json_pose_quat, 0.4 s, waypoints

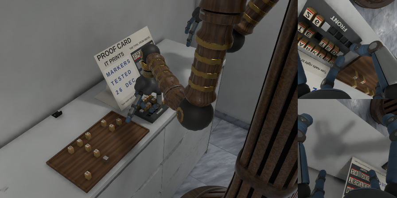R 568 -351 1122, 0 0 -100, 0 100 0, 195, tips 0 -110 179, 109 0 179, 0 109 179, -109 0 179. L 462 144 963, 0 5 -100, -98 -20 0, 26, tips 0 23 179, 145 0 159, 0 -23 179, -144 0 159. Camera -300 833 1826, 58 -53 -62, -67 -74 1
{"right": {"position": [0.568, -0.351, 1.122], "rotation": [0.001, 0.000, -1.000, 0.000], "gripper": 0.195, "thumb": [0.000, -0.110, 0.179], "index": [0.109, 0.000, 0.179], "middle": [0.000, 0.109, 0.179], "ring": [-0.109, 0.000, 0.179]}, "left": {"position": [0.462, 0.144, 0.963], "rotation": [0.017, -0.775, 0.631, 0.017], "gripper": 0.026, "thumb": [0.000, 0.023, 0.179], "index": [0.145, 0.000, 0.159], "middle": [0.000, -0.023, 0.179], "ring": [-0.144, 0.000, 0.159]}}

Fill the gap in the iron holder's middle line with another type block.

{"right": {"position": [0.568, -0.350, 1.122], "rotation": [0.001, 0.000, -1.000, 0.001]}, "left": {"position": [0.450, 0.242, 0.962], "rotation": [0.018, -0.775, 0.631, 0.020], "gripper": 0.025, "index": [0.145, 0.000, 0.158], "middle": [0.000, -0.022, 0.179], "ring": [-0.145, 0.000, 0.158]}}
